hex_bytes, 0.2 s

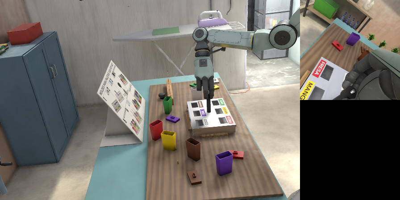R 195 574 1178, 0 100 0, -16 0 -99, 18, tips 19 38 148, 31 74 150, 8 76 149, -13 49 76. Base. Camera 724, -5 44 90, 99 12 0

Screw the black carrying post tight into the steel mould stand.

80780280280D80EBEFFA480481A7F17FD7F27F67FB7EE7F58008007F0800800800
